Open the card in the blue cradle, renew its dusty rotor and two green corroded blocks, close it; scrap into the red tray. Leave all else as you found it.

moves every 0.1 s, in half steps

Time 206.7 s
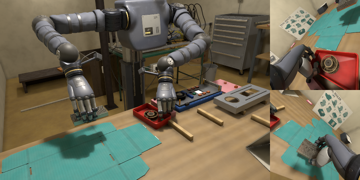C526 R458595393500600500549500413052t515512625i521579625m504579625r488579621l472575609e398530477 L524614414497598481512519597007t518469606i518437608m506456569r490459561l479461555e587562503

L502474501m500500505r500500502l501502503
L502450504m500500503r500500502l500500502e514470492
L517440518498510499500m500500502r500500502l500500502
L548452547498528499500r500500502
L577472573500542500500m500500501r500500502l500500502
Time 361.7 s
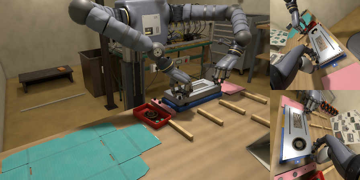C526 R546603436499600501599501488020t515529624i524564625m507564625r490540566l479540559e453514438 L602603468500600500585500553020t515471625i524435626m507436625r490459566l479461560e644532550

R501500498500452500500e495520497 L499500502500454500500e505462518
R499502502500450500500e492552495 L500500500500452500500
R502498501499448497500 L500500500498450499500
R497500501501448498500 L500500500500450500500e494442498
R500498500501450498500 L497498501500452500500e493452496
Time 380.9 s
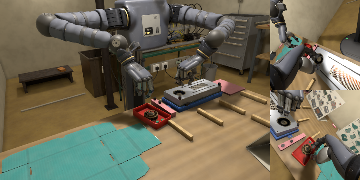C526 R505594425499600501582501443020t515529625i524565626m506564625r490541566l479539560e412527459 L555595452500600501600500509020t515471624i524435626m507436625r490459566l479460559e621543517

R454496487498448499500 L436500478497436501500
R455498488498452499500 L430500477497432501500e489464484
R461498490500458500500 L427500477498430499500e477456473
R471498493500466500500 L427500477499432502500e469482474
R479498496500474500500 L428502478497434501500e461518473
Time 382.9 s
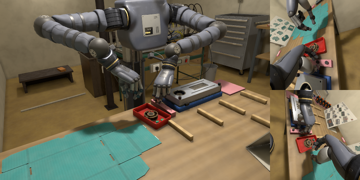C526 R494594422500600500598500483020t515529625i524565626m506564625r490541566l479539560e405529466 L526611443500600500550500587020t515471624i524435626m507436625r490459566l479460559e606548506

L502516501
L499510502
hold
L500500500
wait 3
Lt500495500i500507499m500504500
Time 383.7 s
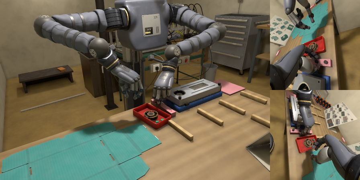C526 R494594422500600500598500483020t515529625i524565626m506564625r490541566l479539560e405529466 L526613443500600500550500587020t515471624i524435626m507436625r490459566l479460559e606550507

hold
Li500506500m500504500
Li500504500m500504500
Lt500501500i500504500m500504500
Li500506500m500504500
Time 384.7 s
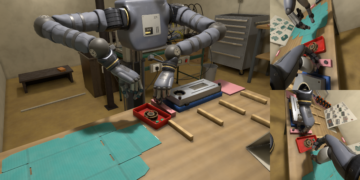C526 R494594422500600500598500483020t515529625i524565626m506564625r490541566l479539560e405529466 L526612443500600500550500587009t515469625i523443625m507446625r490459566l479460559e606550507

Lt500492498m499502499
Lt501492497m499503498l501500497
Lt501492497r500500497
Ll501499498
Lt501492498i499506498r500500497l500500498
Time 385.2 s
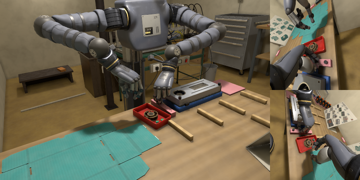C526 R494594422500600500598500483020t515529625i524565626m506564625r490541566l479539560e405529466 L526612443500600500550500587004t515466624i524446625m506447624r490459562l479460556e606550507

Lr500500497l500500498
L502498501
L502494501t502492498r500499497l500499498
L500488500
L500484500
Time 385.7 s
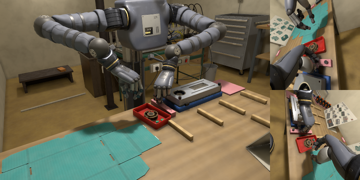C526 R494594422500600500598500483020t515529625i524565626m506564625r490541566l479539560e405529466 L526612443500600500550500587004t515466624i524446626m506447624r491459558l479460553e606549507

L500472500r499499498l500499498
L500450500
L514438511500486500500e518462502
L540442530500462500500e532468513
R510500511500484500500 L564460548500438500500t502492498i498507498m501501500r500499500e543484525
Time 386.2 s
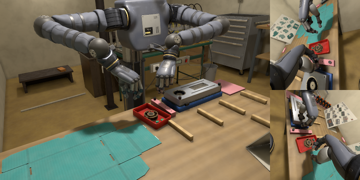C526 R494594422500600501598500483020t515529625i524565626m506564625r490541566l479539560e405529466 L530599446500600500538500592004t515466624i524446626m506447624r490458556l478458551e610542508

R525504528500456500500 L580482558500424500500t502490497i498508497m500502499e541500528
R536508540500434500500 L589496561500416500500t502489497i497509497m500503499e537508528
R540510542500426500500 L591502562502414501500i497509496e529514525
R540510542500424500500 L590502564503412499500e524516522
R541510543500424500500 L589502566501412498500e516522520
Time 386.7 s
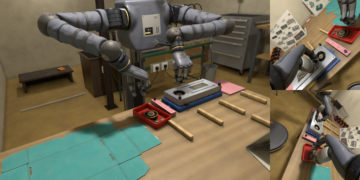C526 R503596432499600500592500539020t515529625i524565626m506564625r490541566l479539560e415526456 L553596462499600500463500593004t514466624i523446626m506447624r490457556l478458551e620544515

R540510545500424500500 L589502566501414498500t503488496m500502499e520500517
R540510545500424500500 L590504564503414499500e519470512
R540510545500424500500 L589502561503416499500e520444510
R540510545500424500500 L583500560503420499500e520428510
R539512544501426498500 L574500554503428499500e517428511
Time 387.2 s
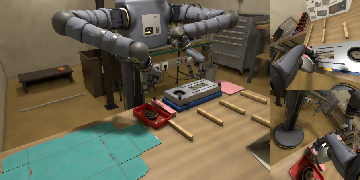C526 R514599444499600500544500590020t515529625i524565626m506564625r490541566l479539560e437524442 L576597479499600499409500540004t515465624i523446626m506447624r490457556l478458551e626535520

R538516541501428498500 L566500549504436498500e513436513
R531522534498442499500 L555506540503446499500e510448514
R519532522498464499500 L543514530503458499500e508462510
R508534510500482500500 L528520520503474499500t503491498m500501500e503484507
R501530503 L509522508500488500500t503492498i499508497e500500500
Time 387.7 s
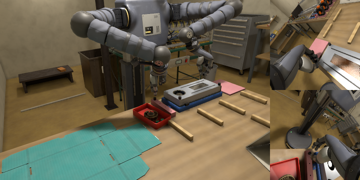C526 R521605452500600500500500600020t515529625i524565626m506564625r490541566l479539560e454527437 L589599489500600500400500497004t515465624i523446626m506447624r490457556l478458551e629524523

R499520502 L501520503t503493498
R501506498 Lm500501500
hold
hold
hold
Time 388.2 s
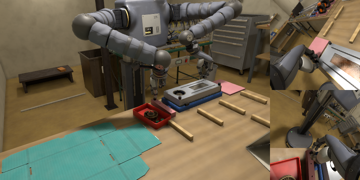C526 R521608452500600500500500600020t515529625i524565626m506564625r490541566l479539560e454528436 L589602489500600500400500496004t515466624i525446625m506446625r490457556l478458551e629525523

R500510500
R501518498
R501520498
R500516500
hold
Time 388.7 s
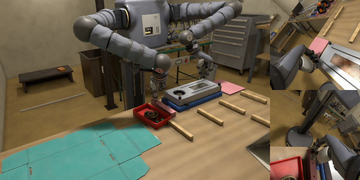C526 R521612451500600500500500600020t515529625i524565626m506564625r490541566l479539560e455530436 L589602489500600500400500496004t515466624i525446625m506446625r490457556l478458551e629525523

hold
R500500500
hold
Rt500505500i500495500m500495500
Rt500506500i500494500
Ri500494500m500494500
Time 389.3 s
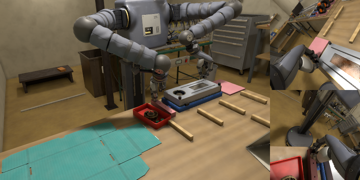C526 R521612451500600500500500600013t515533625i524561626m506561626r490541566l479539560e455530436 L589602489500600500400500496004t515466624i525446625m506446625r490457556l478458551e629525523

Rt500505500i500494500m500494500
Rt500505500i500494500m500494500
Rt500500499i500494500m500497500
Rt500504499i499498499m500498499
Rt501510497i499497498m499496497r500500498l500500499
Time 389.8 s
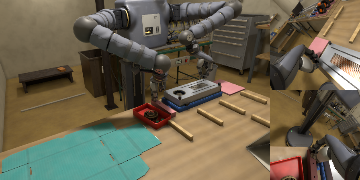C526 R521612452500600500500500600006t515534625i524555626m507556626r490541566l479539560e455530436 L589602489500600500400500496004t515466624i525446625m506446625r490457556l478458551e629525523

Rt502515496i498496498m499494497r500500497l500500497
Rt501511497i499496499m500495498l501500497
Rm500495498r500500497
Ri499495498r500500497l501501497
hold
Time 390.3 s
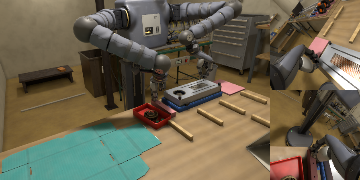C526 R521612451500600500500500600004t515536625i524555626m506556626r490541562l479540555e455530436 L589602489500600500400500496004t515466624i525446625m506446625r490457556l478458551e629525523

Rr500500497
Rr500501497l500500498
hold
R500496500r500501497l500500498
R500490500
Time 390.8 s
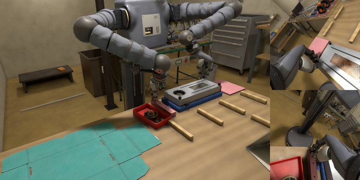C526 R521612451500600500500500600004t515536625i524555626m506556626r490541558l479540552e455530436 L589602489500600500400500496004t515466624i525446625m506446625r490457556l478458551e629525523

R500486500
R499480502r500501499l500501499
R499460502
R503438502500494500500e499466502
R517438506500464500500e534466495
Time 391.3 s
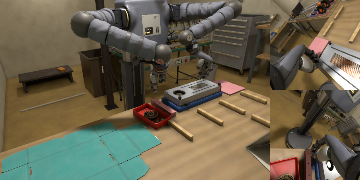C526 R521601452500600500495500600004t515536625i524555626m506556626r490542557l478541551e454526437 L589602489500600500400500496004t515466624i525446625m506446625r490457556l478458551e629525523

R532454513500434500500e575476491
R544476516499418502500t500511496m500494497r500501499l500501500e602488492
R547494516499412502500t500512496i499495498e613492498
R543508515500416500500t500510496e604498504
R535516515500426500500t500511496
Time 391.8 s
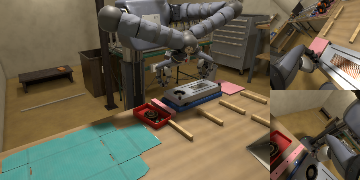C526 R533598456500600500427501569004t515536624i524555625m507556626r490543556l478542551e479522436 L590602489500600500400500496004t515466624i525446625m506446625r490457556l478458551e629525523

R520522510500456500500
R507522504500484500500
R500514500
R498506499t501512496m499493497
hold
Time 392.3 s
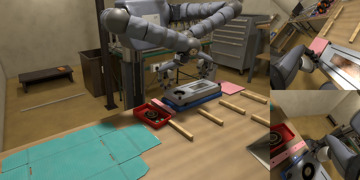C526 R534602457500600500419500558004t515536624i524555625m506556626r490543556l478542551e486525436 L589602489500600500400500496004t515466624i525446625m506446625r490457556l478458551e629525523

hold
Rt501513496i498494498 Lt503492498m500502498
R500502500t501514496 L500502500
R500506500t501514495m500493496 L500506500i497508497
R500508500m500492496 L500508500m500501500
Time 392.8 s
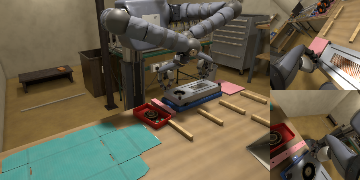C526 R534602457500600500419501558003t515537624i524555626m506556625r490543556l478542551e486525436 L589602489500600500400500496004t516466624i524446626m506447624r490457556l478458551e629525523

R500506500 L500508500
R500506500 L500508500
R500506500 L499508502
R500506500 L501508503t503490497i498509496
R500506500 Lt503488496i498510496m500501499
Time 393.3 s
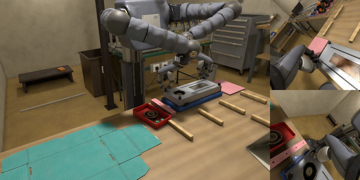C526 R534604457500600499419501558003t515536624i524554625m507556625r490543556l478542551e486526436 L589603489500600499400500496004t516466624i523446625m506447624r490457556l478458551e629526523

Lt503487496m500502499
hold
R500504500 L500506500
Li497511496
hold
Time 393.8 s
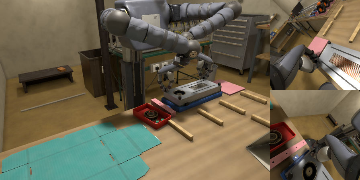C526 R534604457500600499419501558003t515536624i524554625m507555625r490543556l478542551e486526436 L589603489500600499400500496003t516465624i524446626m506447624r490457556l478458551e629526523

hold
hold
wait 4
L501508503t501488496m500501500
hold
hold
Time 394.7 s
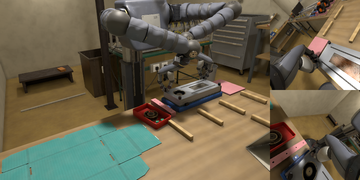C526 R534604457500600499419501558003t515536624i524554625m507555625r490543556l478542551e486526436 L589603489500600499400500496003t515465624i523446626m506447624r490457556l478458551e629526523

L500496500
L499492502
L499494502503500499500t502491498i498510496
Lt502493498i498509496m500501499
L500498500
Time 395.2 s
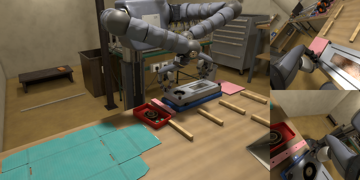C526 R534604457500600499419500558003t515536624i524554625m507555625r490543556l478542551e486526436 L589602490500600501400500496004t515466624i524446626m506447625r490457556l478458551e629526523

Li498508497
hold
hold
Rt500514495m499493497 L501502498
L502504497
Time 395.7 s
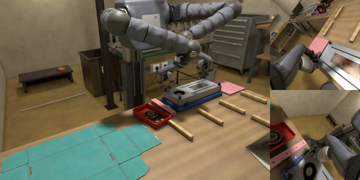C526 R534604457500600499419500558003t515536624i524554625m507555625r490543556l478542551e486526436 L589602489500600501400500496004t515466624i523447626m506447624r490457556l478458551e629526523

L502506497
L501508498
L500510500t503491497
L500508500
Lt503490497i498509496m500501500
